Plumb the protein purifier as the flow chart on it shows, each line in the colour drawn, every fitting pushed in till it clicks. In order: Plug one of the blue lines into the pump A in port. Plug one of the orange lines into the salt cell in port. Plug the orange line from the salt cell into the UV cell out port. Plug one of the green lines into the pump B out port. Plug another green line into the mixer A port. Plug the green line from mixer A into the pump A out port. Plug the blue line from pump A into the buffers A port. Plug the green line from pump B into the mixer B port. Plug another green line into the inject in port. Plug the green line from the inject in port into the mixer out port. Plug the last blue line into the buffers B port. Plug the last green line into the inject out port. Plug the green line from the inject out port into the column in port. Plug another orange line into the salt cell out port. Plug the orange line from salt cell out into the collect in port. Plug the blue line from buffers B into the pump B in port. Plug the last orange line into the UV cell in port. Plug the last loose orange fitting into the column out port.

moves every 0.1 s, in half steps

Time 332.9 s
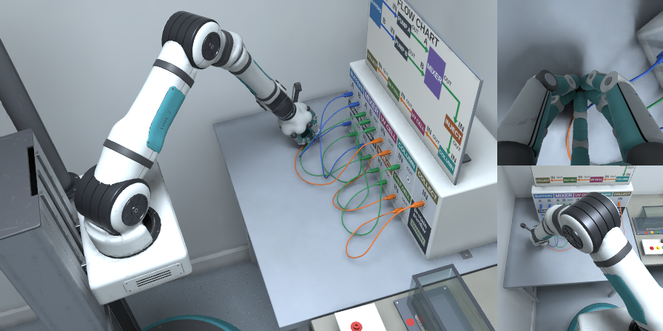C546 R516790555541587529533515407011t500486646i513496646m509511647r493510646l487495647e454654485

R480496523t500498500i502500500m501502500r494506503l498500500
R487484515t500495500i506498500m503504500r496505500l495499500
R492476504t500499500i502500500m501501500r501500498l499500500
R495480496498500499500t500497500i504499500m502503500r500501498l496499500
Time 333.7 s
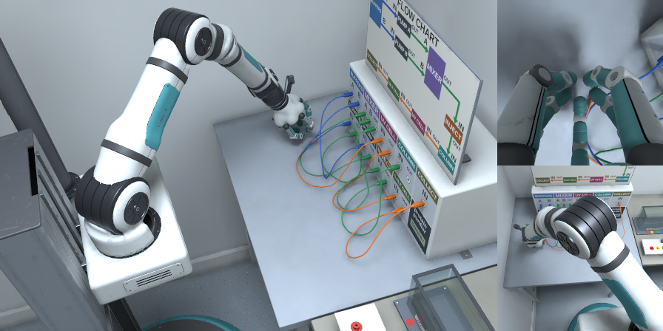C546 R511785557541589519531506405024t500480646i519494646m512516647r489516647l481494647e450653487

R478484484477502513500
R479486487480502516500
R485488489484502518500
R490490492489502515500
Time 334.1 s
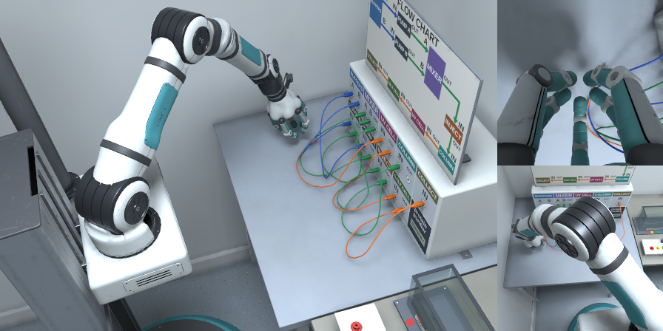C546 R506783554531595504530495405024t500480646i519494646m512516647r488516647l481494647e449653487

R494494494494500511500
R496496494
hold
hold
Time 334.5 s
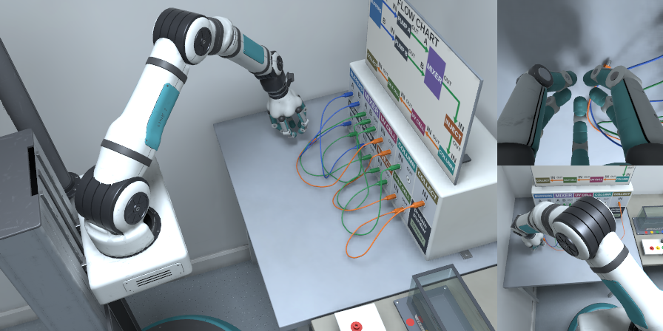C546 R505782553526597502530494405024t500480646i519494646m512516647r488516647l481494647e450653487

hold
R502498494
R508498488500498500500
R515498480500494500500
R520496473500492500500
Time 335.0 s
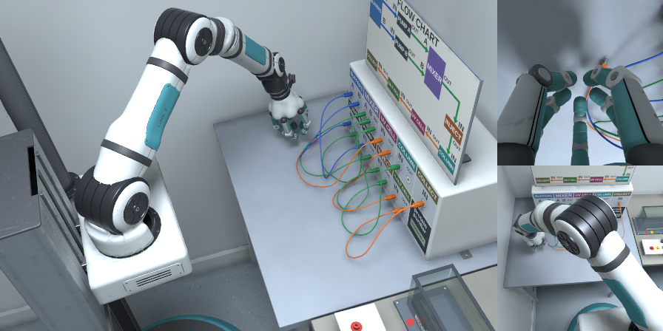C546 R507783551526597502532493406024t500480646i519494646m512516647r488516647l481494647e451653486

R523496470502492501500
R520496471502492501500
R516498478500494500500
R509498484
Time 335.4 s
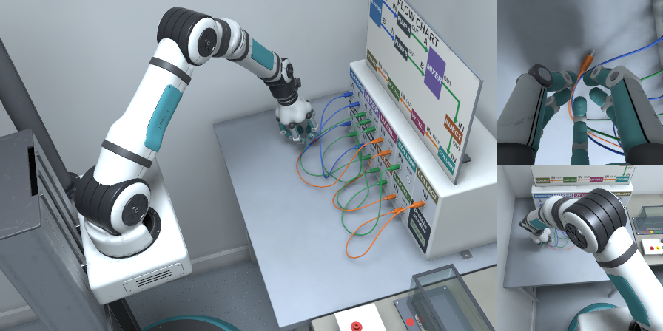C546 R512782546525597504538494408024t500480646i519494646m512516647r488516647l481494647e454651483

R503498491
hold
hold
R504498501503500497500t500498500i502499500m501501500r499502500l498499500
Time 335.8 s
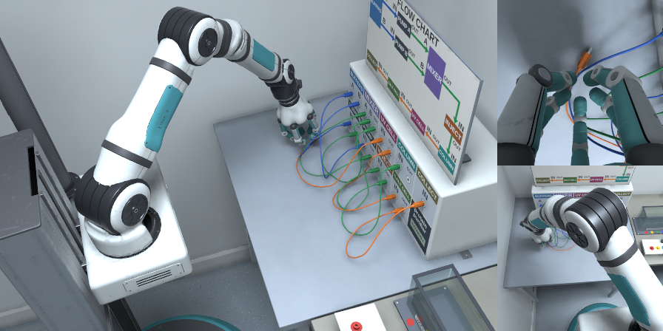C546 R512782545525597504538494408024t500480646i519494646m512516647r488516647l481494647e454650483

R508500507508500494500t500495500i505498500m503504500r497505500l495498500
R516504514515500492500t500493500i506498500m504505500r496506500l493498500
R523506520522502490500t500495500l495498500
R525506521524502491500
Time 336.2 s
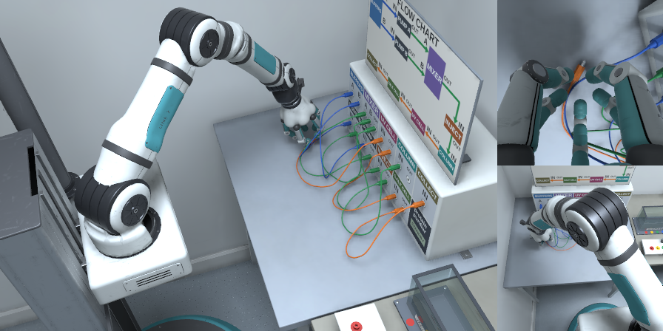C546 R516783549531594514537502407036t500474646i524492646m515520647r485521646l476492647e455651482

R523506520524500491500r499501500
R518504516519500494500
R511502510511500497500
R508510501507500498500
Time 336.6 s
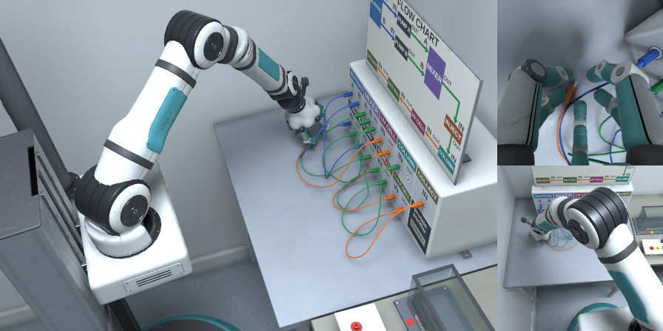C546 R520785553535590526537512408038t500473646i525492646m516521647r484522647l475492647e457653482

R504522493
R502524494
R501516498
R499506497
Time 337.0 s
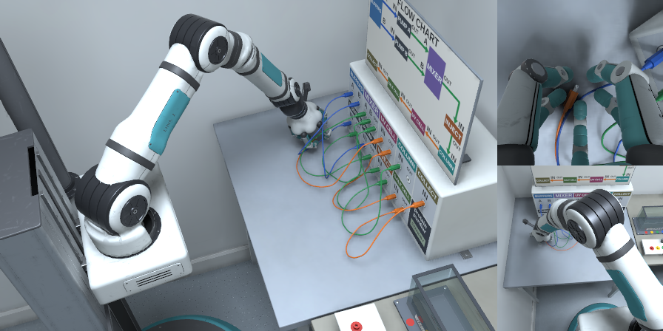C546 R521789553535590527537513408038t500473646i525492646m516521647r485522646l475492647e459656483

R497502497
R493500502
R488500511
R484498518r498500501
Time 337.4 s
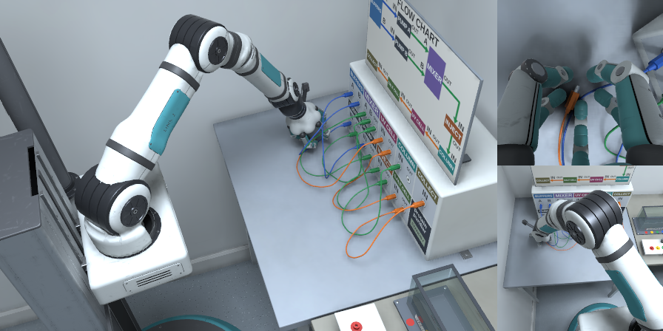C546 R520790554535590527537513408037t500473646i525492646m516522647r486522646l475492647e458656484

R480498523r497500501
R479498527
R476498528m498500499r497500501
R476498528
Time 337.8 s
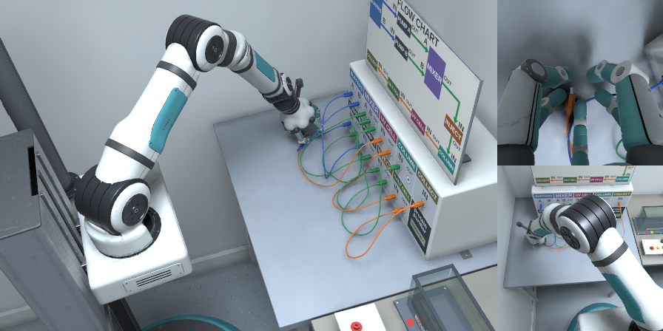C546 R516790560535590527537513408038t500473646i525492646m516522647r484522647l475492647e455657487

R479496525m499500500
R489492513
R497488503
R499474496r501500499
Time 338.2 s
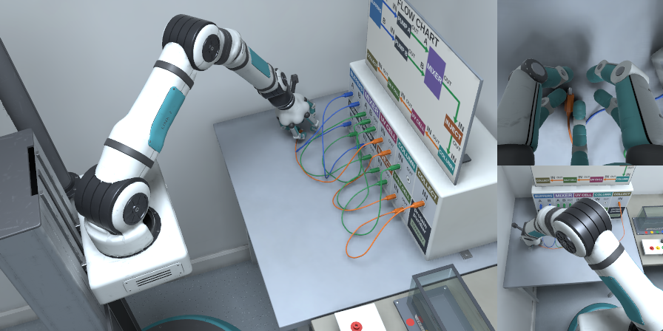C546 R513789564535590527537513408038t500473646i525492646m515522647r483522647l475491647e454658488

R500466494t500501500i499500500m499498500r503498499l502501500
R498474493498498499500t500504501i496501501m497495500r504496500l505502500
R494488492494496500500t500504500i496501500
R489492488487492500500t500505500i496502500m497496500r503496500l505502500
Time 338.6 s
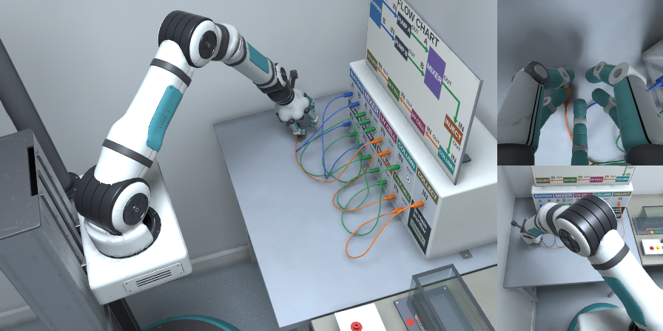C546 R513785562535590526538511408031t500476647i523492647m513519647r486519647l478493647e453654486

R484492484483488501500t500504499i495502498m497496498r503496498l505502498
R480490479478484501500t500510495i486505493m491488492r509488492l514504493
R477490475476482503500t500501500i498500500m500499500r501499500l501500500
R478492476478482503500t500504499i495502498m497495498r504495498l506502498
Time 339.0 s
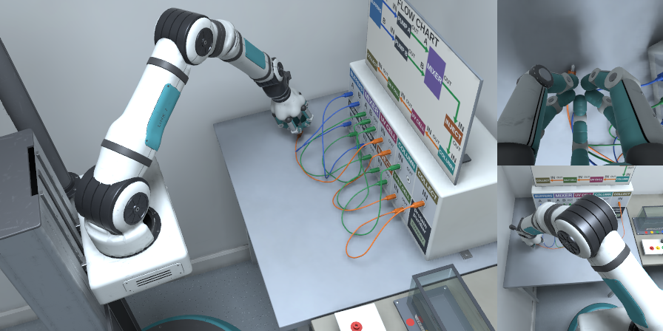C546 R509783558531594515549498413013t500484644i513496643m508511643r492511643l487496643e451653486

R483492482482486504500t500496503i506498504m504505504r496505504l494498504
R488492485488490504500i504499502
R491494491492494504500
Rt500499500
